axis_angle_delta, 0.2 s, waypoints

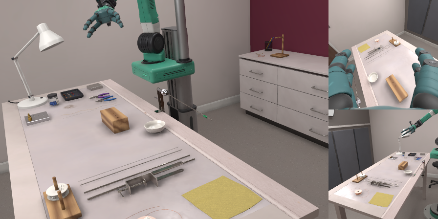R 412 327 433, 38 85 -35, 86 -47 -19, 126, tips 18 -74 147, 18 74 147, -18 74 147, -18 -74 147. Camera 811 1710 568, -39 -85 -35, -89 45 -10

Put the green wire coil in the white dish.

position: -0.6 1.0 -0.7; rotation: -0.66 0.45 0.60 2.5; gripper: 11.8; thumb: 0.0 1.2 0.0; index: 0.0 -1.2 0.0; middle: 0.0 -1.2 0.0; ring: 0.0 1.2 0.0
